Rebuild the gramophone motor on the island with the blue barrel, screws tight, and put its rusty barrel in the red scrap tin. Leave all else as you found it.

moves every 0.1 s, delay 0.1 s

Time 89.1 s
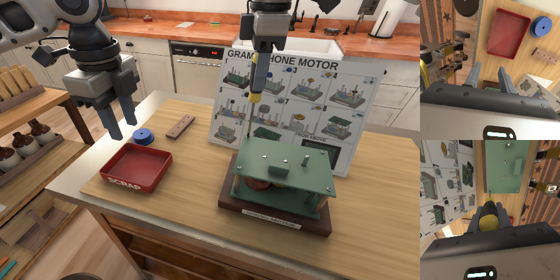C541 R526547342500600500512500401029e561507281 L459563325500600500530500596039e395527297 E518541

R501503501500443500500
R500503501499443500500
R500503502499442500500
R500503501500442500500
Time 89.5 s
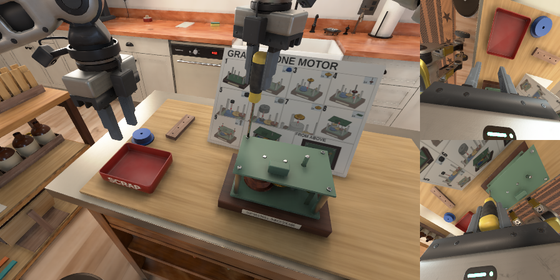C541 R526547342500600500587500451029e561508281 L459563325500600500530500596039e395527297 E518541

R499503501500443500500
R499503501500447500500
R499503501500466500500
R500503500500486500500
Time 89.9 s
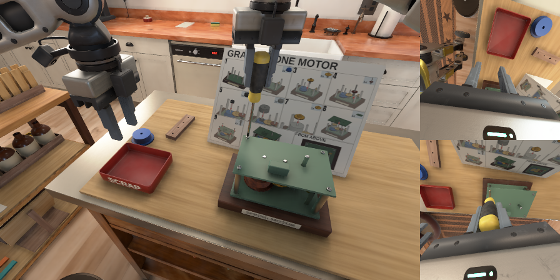C541 R526547342500600500599500515029e561509282 L459563325500600500530500596039e395527297 E518541

hold
hold
R500499501500502500500
R500495501500503500500
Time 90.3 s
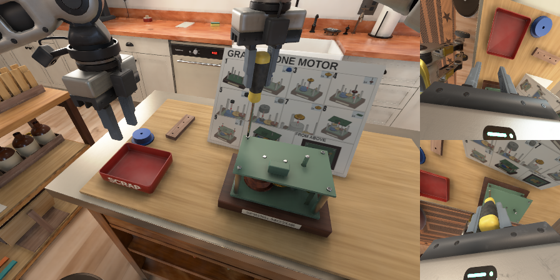C541 R526547342500600500598500520029e561509281 L459563325500600500530500596039e395527297 E518541

R500490500500502500500
R501488499500505500500
R506492498500522500500
R512496497500542500500
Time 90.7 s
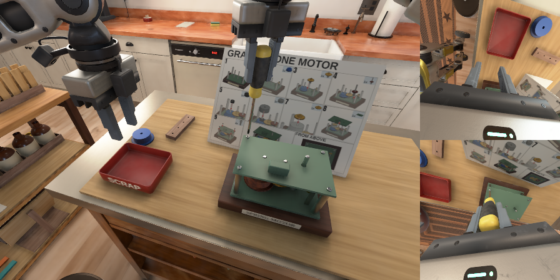C541 R527543342500600500600500504029e560507281 L459563325500600500530500596039e395527297 E518541

R515499496500552500500e517493496
R515499495500554500500
R515499495500555500500
R515499495500555500500
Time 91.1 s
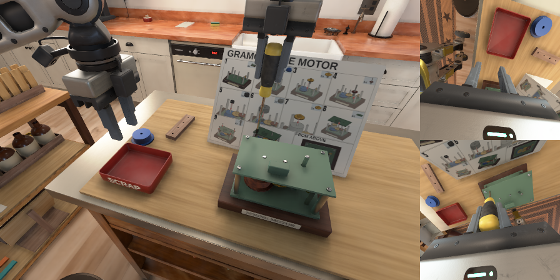C541 R532543340500600500580500440029e568505279 L459563325500600500530500596039e395527297 E518541

R515499495500555500500
R515499495500555500500
R515499496500555500500
R514499496500555500500
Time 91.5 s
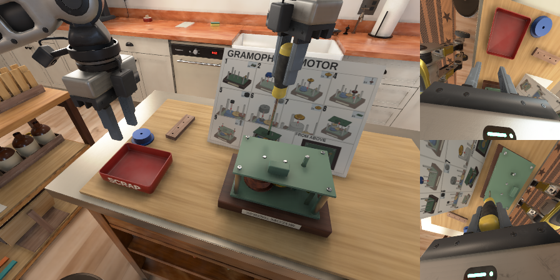C541 R540542338500600500500500400029e574503277 L459563325500600500530500596039e395527297 E518541

R514499495500555500500e512492492
R515499495500555500500e512491491
R515499495500555500500e512492491
R515499496500555500500e510493492
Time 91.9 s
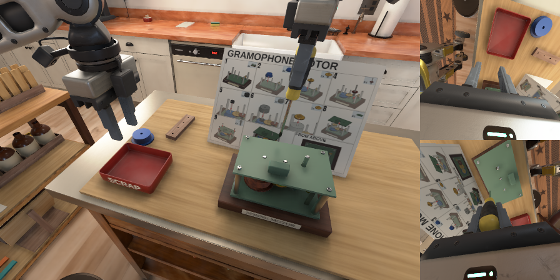C541 R546542336500600500427500431029e579500273 L459563325500600500530500596039e395527297 E518541

R515499496500555500500
R515499495500555500500
R515499495500555500500
R515499495500555500500
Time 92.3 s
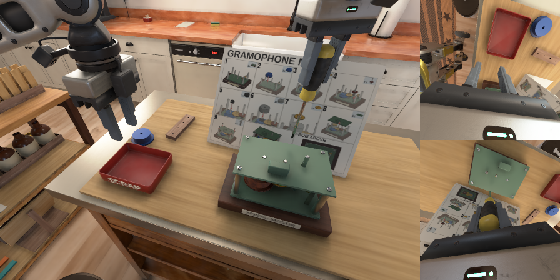C541 R552542334500600500400500496029e584497270 L459563325500600500530500596039e395527297 E518541

R515499495500556500500
R514499495500555500500
R515499495500555499500e504489490
R515499495500555499500e503489490
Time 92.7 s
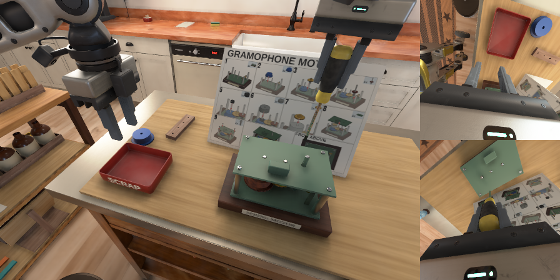C541 R558542332500600500429500571029e587494266 L459563325500600500530500596039e395527297 E518541

R515498496500555500500e504491490
R515499496500555500500e504492491
R514499496500554500500e503491491
R513499496500549500500e502492491
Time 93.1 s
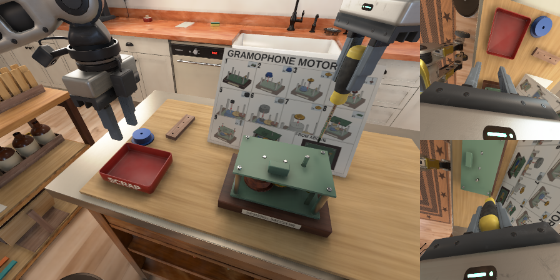C541 R564541330500600500503500600029e588490262 L459563325500600500530500596039e395527297 E518541

R508499497500531500500
hold
R500500500
R500500500500500500500
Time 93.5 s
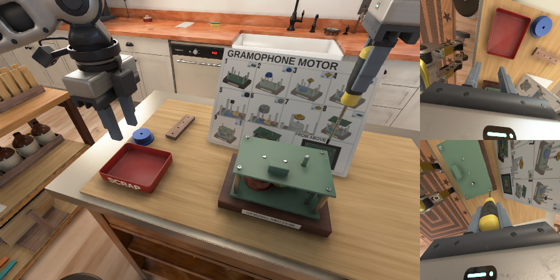C541 R567541329500600500540500592029e589489260 L459563325500600500530500596039e395527297 E518541

hold
hold
R500508499500505500500
R500515499500509500500
R500517499500507500500
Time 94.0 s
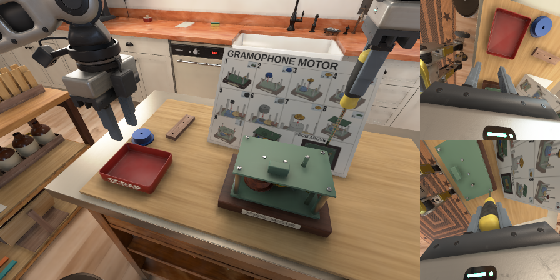C541 R567544329500600500546500589029e589489260 L459563325500600500530500596039e395527297 E518541

R500514500500498500500
R500508500500475500500
R500503499500453500500
R500502499500442500500
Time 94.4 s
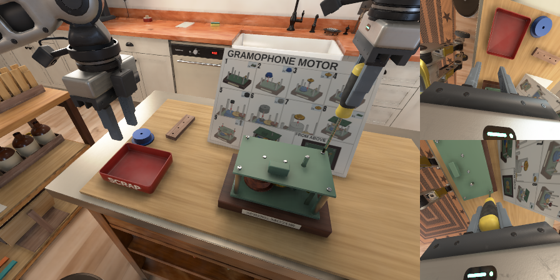C541 R567548329501600500515500599029e592492261 L459563325500600500530500596039e395527297 E518541

R500502499499440500500
R501502499499440500500
R501502499499440501500e507509501
R501502499500439500500
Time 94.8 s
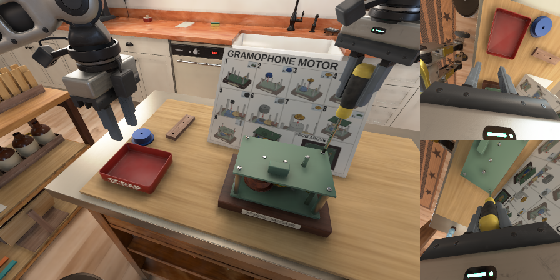C541 R567548328500600500425500566029e595496262 L459563325500600500530500596039e395527297 E518541

R501502499500439500500
R501502499499440500500
R502502500499440500500
R502502500499439500500
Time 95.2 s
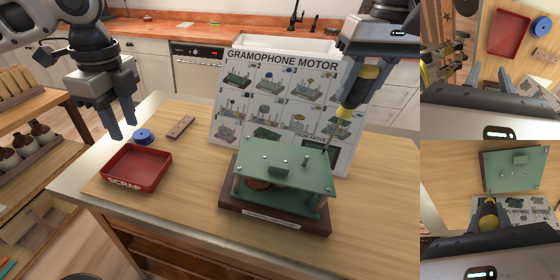C541 R568548328500600500401500483029e597500263 L459563325500600500530500596039e395527297 E518541

R502502500500439500500e503507502
R502502500500440500500
R502502500500440500500
R501502501500439499500
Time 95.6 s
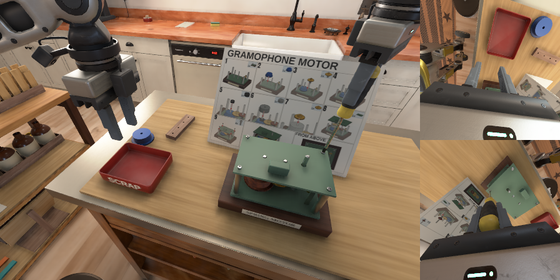C541 R568547328499600500441500419029e599503263 L459563325500600500530500596039e395527297 E518541

R501502501500439499500
R501502501500439499500e501506503
R501502502499440500500
R501502502500440500500
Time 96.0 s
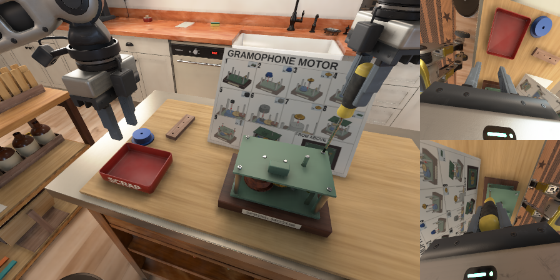C541 R568547328500600500526500403029e599506265 L459563325500600500530500596039e395527297 E518541

R501502501500439500500
R500502501500439500500
R500502501500440499500e500504502
R499502501500440499500
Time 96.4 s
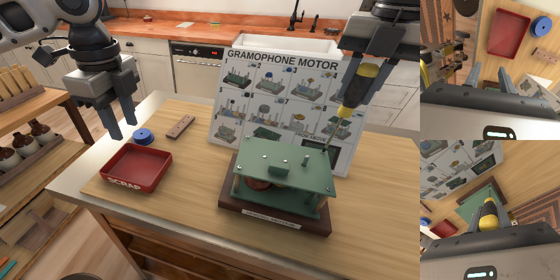C541 R568547329500600500591500459029e599508266 L459563325500600500530500596039e395527297 E518541

R499502501500443500500
R500498501500464500500
R500494501500490500500
R500493500500522500500
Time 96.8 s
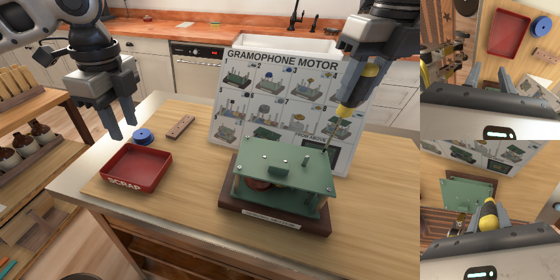C541 R568547329500600500599500510029e599509266 L459563325500600500530500596039e395527297 E518541

R501497499500547500500e499492497
R502500499500558500500
R501499500500560500500
R500499499500560500500
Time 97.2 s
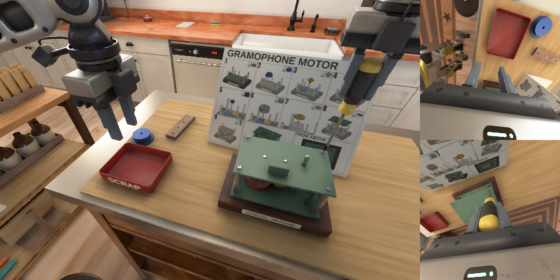C541 R568546329500600500578500437029e598507265 L459563325500600500530500596039e395527297 E518541

R500500499500560500500
R501500499501560500500
R500500499500560500500e499491496
R499499499500560500500
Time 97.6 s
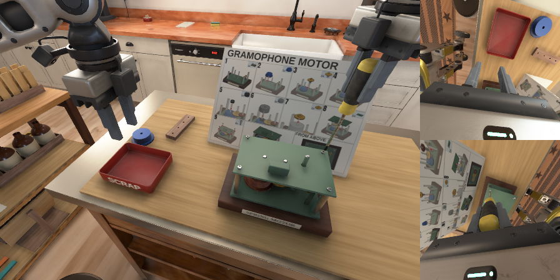C541 R568546328500600500489500401029e598504264 L459563325500600500530500596039e395527297 E518541

R499499499500560500500
R499500499500560500500
R499500499500560500500
R499500500500560500500e496491497
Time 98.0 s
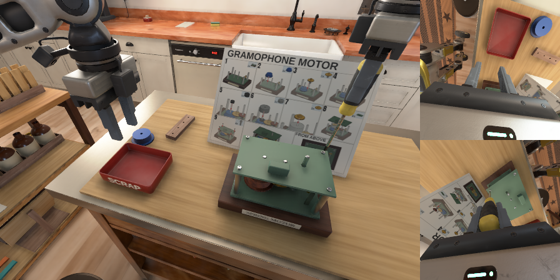C541 R568546328500600500422500437029e598501263 L459563325500600500530500596039e395527297 E518541

R499500500500560500500
R499500500500560500500
R499500500500560500500
R499500500500560500500
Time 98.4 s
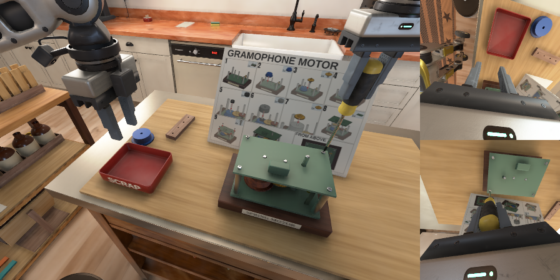C541 R567546328500600500402500521029e596498262 L459563325500600500530500596039e395527297 E518541

R499499501500560500500e493488497
R499500501500561500500
R500499501500561500500
R500500501500560500500
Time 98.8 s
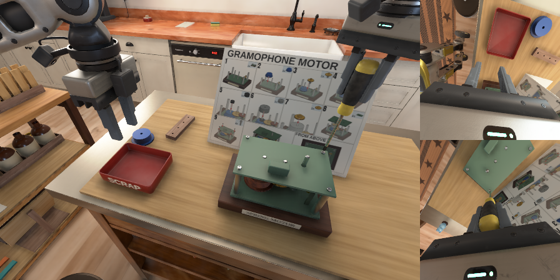C541 R567546328500600500456500590029e593494261 L459563325500600500530500596039e395527297 E518541

R500500501500556500500
R500500500500535500500
R500499500500513500500
hold
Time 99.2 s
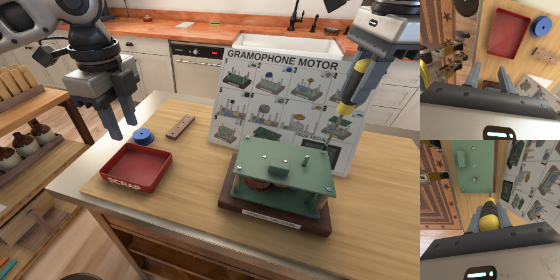C541 R567546329500600500508500600029e592491261 L459563325500600500530500596039e395527297 E518541

hold
R500504500
R500507499500496500500
R500506499500475500500
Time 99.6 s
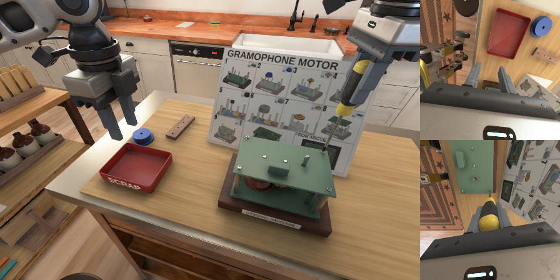C541 R567547328500600500506500600029e592492261 L459563325500600500530500596039e395527297 E518541

R500502499500453500500
R501502500499442500500e505508502
R501502499499440500500
R501502499500439500500
